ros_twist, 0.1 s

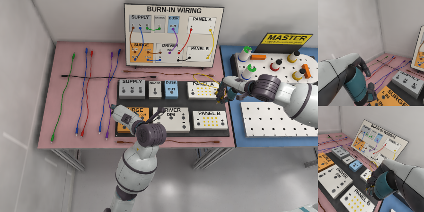R 591 -286 226, -12 19 -97, 99 4 -11, 0, tips 21 46 153, 34 61 154, 9 68 155. L 633 160 206, 41 -4 -91, -59 -78 -23, 11, tips 24 -36 134, 26 -80 135, 9 -54 93. Base. Camera 216 198 1201, 38 -18 -91, -28 -96 7

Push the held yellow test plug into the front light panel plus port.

right_twist: {linear: {x: -0.118, y: -0.046, z: -0.080}, angular: {x: -0.58, y: -0.50, z: 0.65}}
right_gripper: {position: 0.000}
right_thumb: {thumb_x: 0.000, thumb_y: 0.000, thumb_z: 0.000}
right_index: {index_x: 0.000, index_y: 0.000, index_z: 0.000}
right_middle: {middle_x: 0.000, middle_y: 0.000, middle_z: 0.000}
left_twist: {linear: {x: -0.075, y: 0.177, z: -0.140}, angular: {x: -0.11, y: 0.64, z: 0.62}}
left_gripper: {position: 0.010}
left_thumb: {thumb_x: 0.000, thumb_y: 0.000, thumb_z: 0.000}
left_index: {index_x: 0.000, index_y: 0.000, index_z: 0.000}
left_middle: {middle_x: 0.000, middle_y: 0.000, middle_z: 0.000}
cmd_vel: {linear: {x: 0.000, y: 0.000}, angular: {z: 0.00}}
